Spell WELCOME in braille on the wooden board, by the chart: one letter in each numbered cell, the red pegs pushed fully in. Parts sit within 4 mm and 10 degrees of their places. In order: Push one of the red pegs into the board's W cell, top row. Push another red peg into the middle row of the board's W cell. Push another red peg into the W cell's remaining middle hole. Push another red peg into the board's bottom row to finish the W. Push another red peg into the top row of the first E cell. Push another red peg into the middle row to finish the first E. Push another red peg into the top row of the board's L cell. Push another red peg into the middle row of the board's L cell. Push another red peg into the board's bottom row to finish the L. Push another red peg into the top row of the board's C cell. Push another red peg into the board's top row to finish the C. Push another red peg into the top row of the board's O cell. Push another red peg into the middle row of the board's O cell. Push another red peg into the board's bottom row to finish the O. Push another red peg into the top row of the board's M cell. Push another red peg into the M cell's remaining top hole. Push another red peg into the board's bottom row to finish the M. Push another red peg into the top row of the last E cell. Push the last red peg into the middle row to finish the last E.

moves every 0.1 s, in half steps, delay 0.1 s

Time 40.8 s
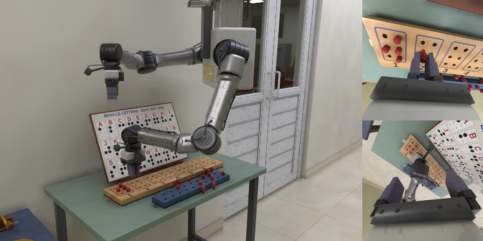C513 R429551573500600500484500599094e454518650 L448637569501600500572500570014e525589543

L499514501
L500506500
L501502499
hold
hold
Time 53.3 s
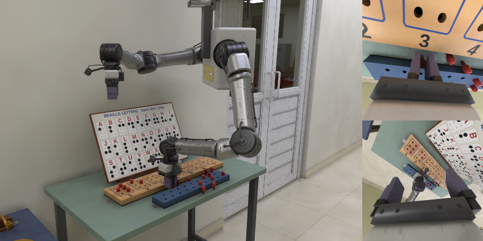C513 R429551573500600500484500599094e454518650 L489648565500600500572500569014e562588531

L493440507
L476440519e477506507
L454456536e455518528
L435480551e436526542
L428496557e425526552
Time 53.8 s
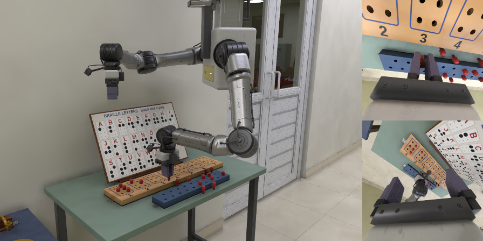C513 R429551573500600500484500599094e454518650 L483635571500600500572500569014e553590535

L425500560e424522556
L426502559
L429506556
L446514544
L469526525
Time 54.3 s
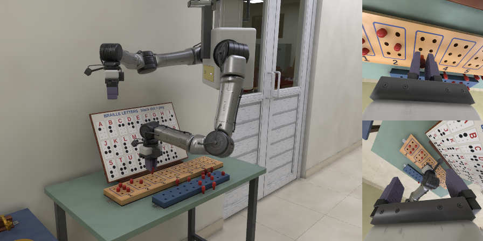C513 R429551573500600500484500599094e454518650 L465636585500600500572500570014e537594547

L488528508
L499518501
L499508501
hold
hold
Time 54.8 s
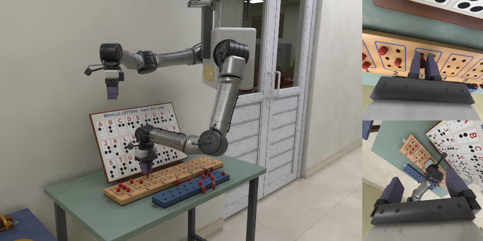C513 R429551573500600500484500599094e454518650 L460641588500600500572500569014e533594551

L501500499
hold
hold
L500504500
L500508500
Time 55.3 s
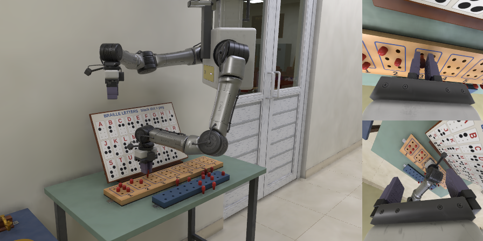C513 R429551573500600500484500599094e454518650 L460641588500600500572500570014e533594551

L500514500
L500522500
L500528500
L500528500
L500522500
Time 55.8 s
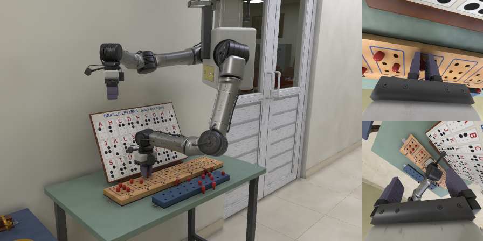C513 R429551573500600500484500599094e454518650 L460646588500600500572500570014e533595552

hold
hold
hold
L501502499
L501500499500500500510
L501500499500500500506
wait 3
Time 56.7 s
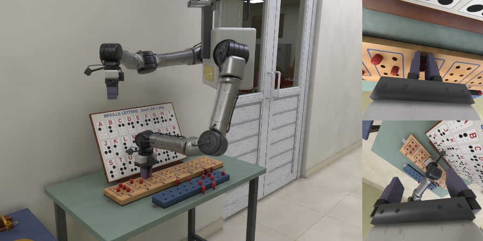C513 R429551573500600500484500599094e454518650 L460647588500600500572500569020e533595552

hold
L500496500
L500480500
L501466499
L505466493
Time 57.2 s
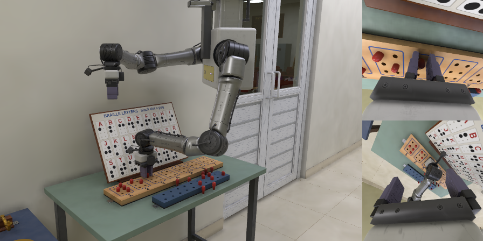C513 R429551573500600500484500599094e454518650 L461644588500600500572500569020e533595552

L510476491
L510488493
L503496497
hold
L499500501500500500480
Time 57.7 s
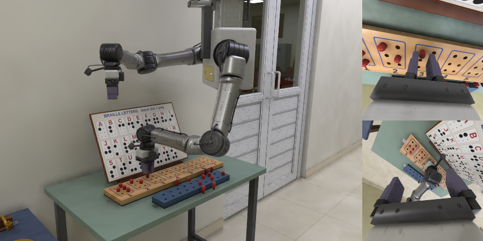C513 R429551573500600500484500599094e454518650 L462640587500600500572500570020e535594549

hold
hold
hold
hold
hold
hold
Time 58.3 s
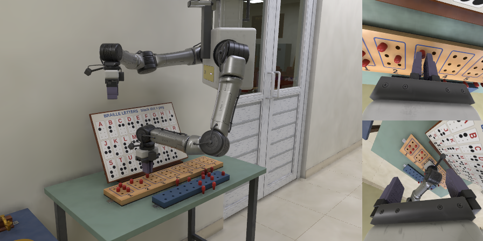C513 R429551573500600500484500599094e454518650 L462640587500600500572500569004e535594549

hold
L499502499
L499508499
L500512500
L501516501
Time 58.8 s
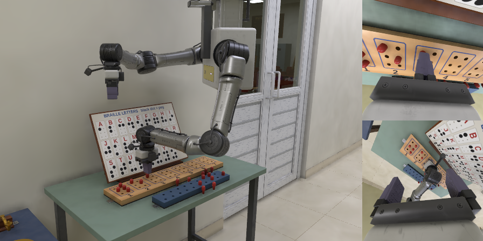C513 R429551573500600500484500599094e454518650 L462641587500600500572500570000e535594550

L501518499
L503516500
hold
hold
L503496500
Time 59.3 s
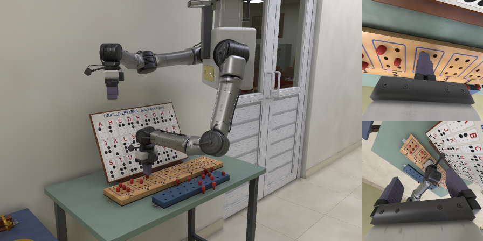C513 R429551573500600500484500599094e454518650 L462642587500600500572500570000e535594550

L506482500500500500526
L522472494
L542474486
L563486480
L575496478
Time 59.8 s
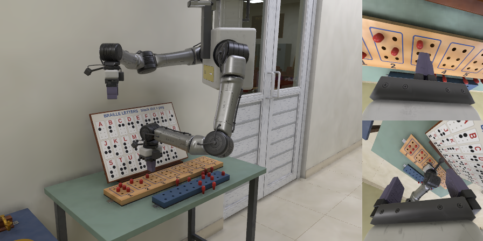C513 R429551573500600500484500599094e454518650 L468637585500600500572500570000e538594547

L579500477
L579500474
L578500475
L576502477
L566506480
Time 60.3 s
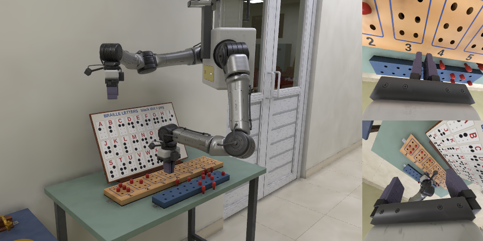C513 R429551573500600500484500599094e454518650 L489637579500600500572500569013e557591537

L553512484e550486484
L530516492e531492496
L511518498
L501512499
hold
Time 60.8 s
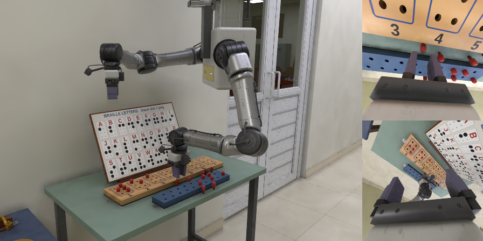C513 R429551573500600500484500599094e454518650 L498641576500600500572500569026e568588533

hold
hold
L500522500
L500542500
L501538501
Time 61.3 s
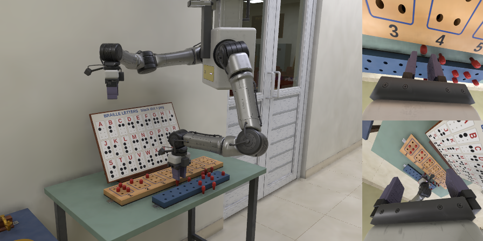C513 R429551573500600500484500599094e454518650 L499645575500600500572500569026e568588534

L499524501
hold
L500504500
hold
L501500501500500500474
L500498500
hold
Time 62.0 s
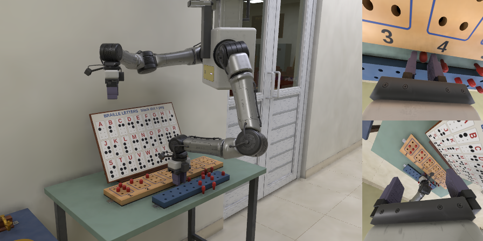C513 R429551573500600500484500599094e454518650 L499648576500600500572500570026e568589535

hold
hold
hold
hold
hold
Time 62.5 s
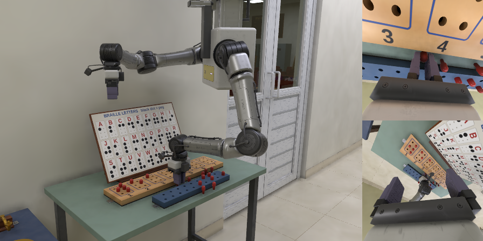C513 R429551573500600500484500599094e454518650 L499648576500600500572500570014e568589535

L500484500
L500456500
L490440501
L474440502
L454458506
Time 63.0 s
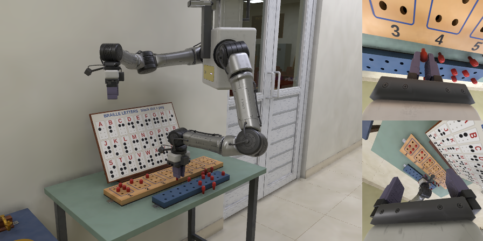C513 R429551573500600500484500599094e454518650 L496638576500600500572500570014e566588533

L436480510
L429494511
L425498509
L427502509
L427506509
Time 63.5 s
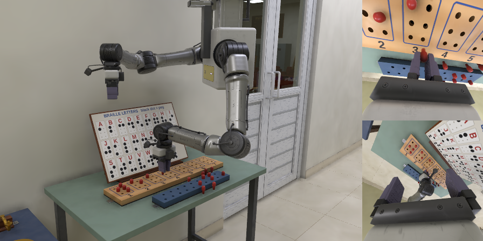C513 R429551573500600500484500599094e454518650 L480635578500600500572500569014e553591537

L440516508
L463526504
L486528502
L497520500
hold
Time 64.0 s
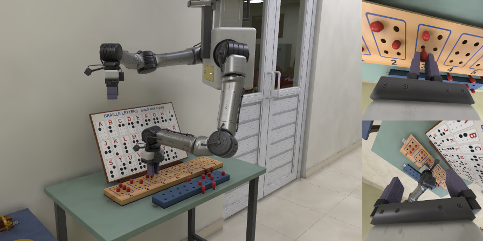C513 R429551573500600500484500599094e454518650 L469641579500600500572500569014e542593542

L500502500
hold
hold
L500504500
L497508500
L499516501
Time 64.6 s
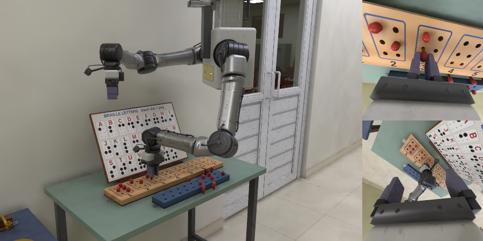C513 R429551573500600500484500599094e454518650 L469642579500600500572500570014e542593543

L500522500
L500528500
L500534500
L500528500
hold
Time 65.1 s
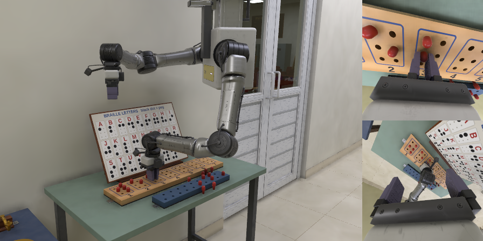C513 R429551573500600500484500599094e454518650 L469646579500600501572500569014e542593544

hold
L501506501
L501502501499500499510
L501500501499500499506
hold
hold
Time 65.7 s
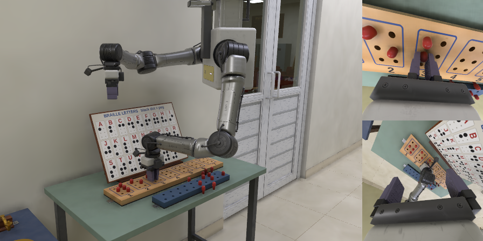C513 R429551573500600500484500599094e454518650 L469646579500600500572500569014e542593544

hold
hold
L499496499500500500506
L499474499
L506452497
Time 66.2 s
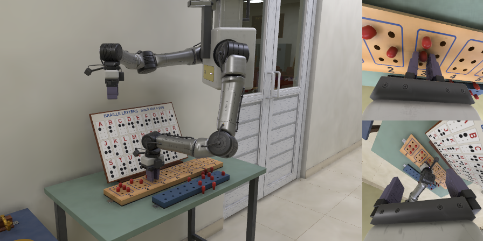C513 R429551573500600500484500599094e454518650 L469644580500600500572500569020e542593543

L532454487e531496480
L562472476
L591490466
L602498461
L607500460
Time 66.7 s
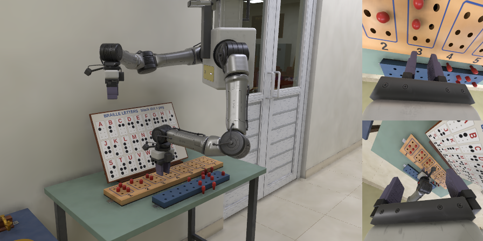C513 R429551573500600500484500599094e454518650 L486637573500600500572500569026e558590534

L607500463
L607500463
L605502461
L601502462
L592502465
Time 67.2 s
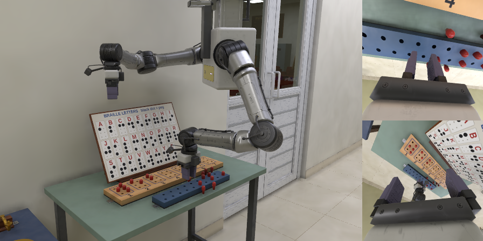C513 R429551573500600500484500599094e454518650 L512637564500600500572500569026e578579523

L573506474e558448474
L553512481
L529516490
L512516495
L501510499
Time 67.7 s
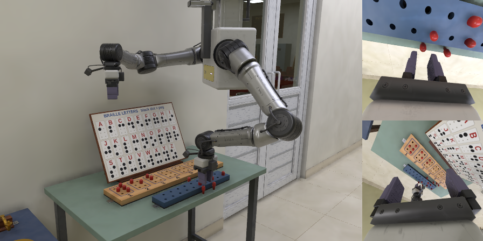C513 R429551573500600500484500599094e454518650 L527640558500600500572500569026e592567516

hold
hold
hold
L500524500
L500544500
L500540500
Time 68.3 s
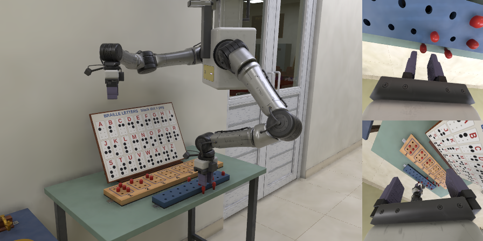C513 R429551573500600500484500599094e454518650 L527644558500600500572500569026e591569518

L500522500
L500510500
L500504500
hold
L499500499500500500474
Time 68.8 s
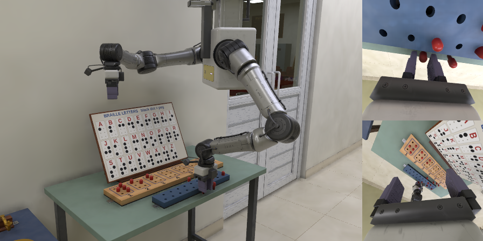C513 R429551573500600500484500599094e454518650 L527649558500600500572500569026e591570519

hold
hold
hold
hold
hold
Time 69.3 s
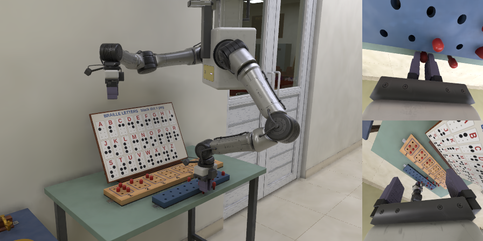C513 R429551573500600500484500599094e454518650 L527649558500600500572500569014e591570519

L501494501
L501470501
L497444500
L481436503
L460448512
L434470520
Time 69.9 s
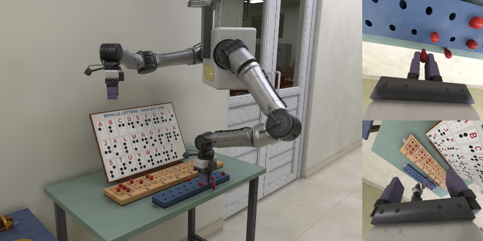C513 R429551573500600500484500599094e454518650 L524638559500600500572500569014e589568516

L420490525
L414498527
L414500527
L414500527
L414500527e427546542
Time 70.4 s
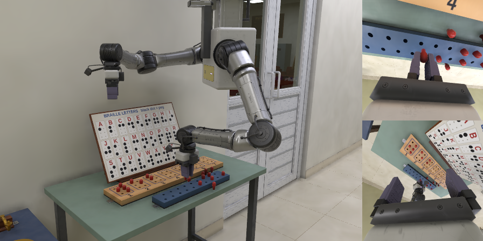C513 R429551573500600500484500599094e454518650 L505635565500600500572500569014e575580523

L414500527e427540542
L414500527e425532539
L414504524e423524537
L421510523e430520536
L447520516
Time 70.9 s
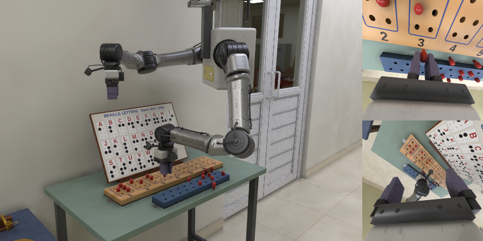C513 R429551573500600500484500599094e454518650 L480636572501600500572499569014e550590536

L474528507
L494524503
L500514500
hold
hold
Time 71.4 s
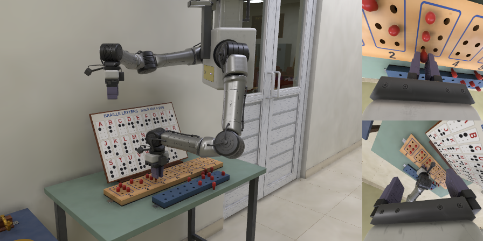C513 R429551573500600500484500599094e454518650 L474641574500600500572500569014e548592538

hold
L500504500
L499508499
L500514500
L500520500
L500528500
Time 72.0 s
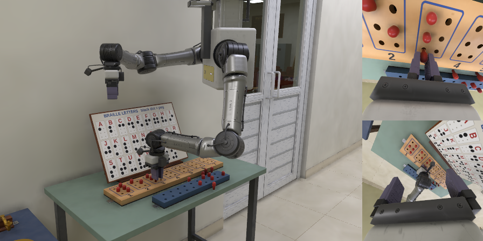C513 R429551573500600500484500599094e454518650 L474643574500600500572500569014e548592538

L501532499
L501528499
hold
hold
L501506499
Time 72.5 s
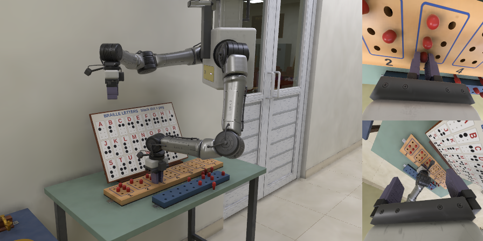C513 R429551573500600500484500599094e454518650 L474647574500600501572499569014e548592539

L501502499497500500510
L501500499497500500506
hold
hold
L501500499500500500500
hold
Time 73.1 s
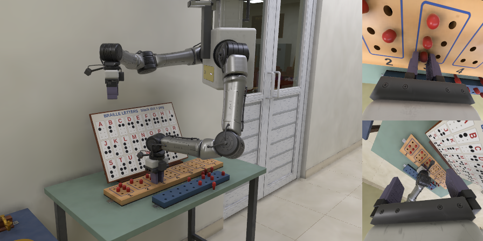C513 R429551573500600500484500599094e454518650 L474647574500600500572500569020e548592539

L500496500500500500506
L500474500
L506452500
L531454496
L564470493
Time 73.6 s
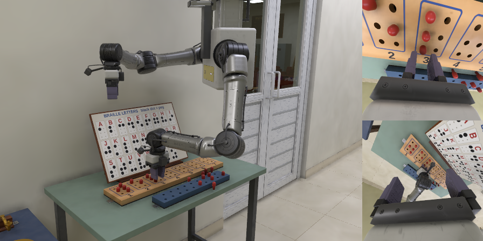C513 R429551573500600500484500599094e454518650 L475640574499600500572500569026e548591538

L591488490
L604496489
L605500488
L605502488
L603502488e588460474
